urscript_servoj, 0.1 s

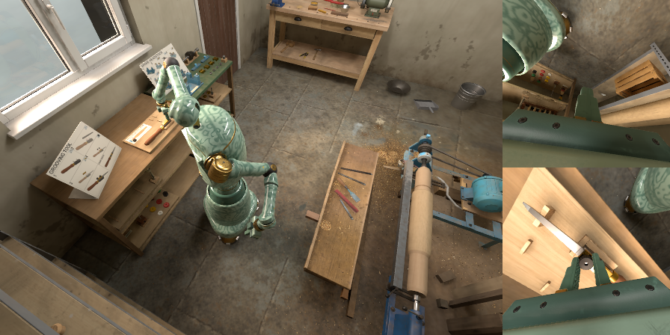R joints 24 127 -76 110 139 -36 152, 190 -617 834, 0 0 -100, -5 100 0, 24. L joints -52 0 66 120 117 -98 -57, 67 456 747, 45 -25 -86, 51 86 1, 0. Torso joints 238. Base. Camera 294 927 2059, -29 -53 -80, -88 48 0
servoj([0.4233, 2.2212, -1.3208, 1.9115, 2.4222, -0.6240, 2.6546]) # right
rq_move(200) # right
servoj([-0.8990, -0.0070, 1.1605, 2.1008, 2.0343, -1.7151, -1.0004]) # left
rq_move(255) # left
set_torso([0.238])
set_base([0.000, 0.000, 0.0000])

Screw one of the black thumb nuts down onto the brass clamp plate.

servoj([0.4319, 2.2165, -1.3227, 1.9049, 2.4181, -0.6429, 2.6299]) # right
rq_move(159) # right
servoj([-0.8995, -0.0079, 1.1609, 2.1014, 2.0346, -1.7151, -1.0011]) # left
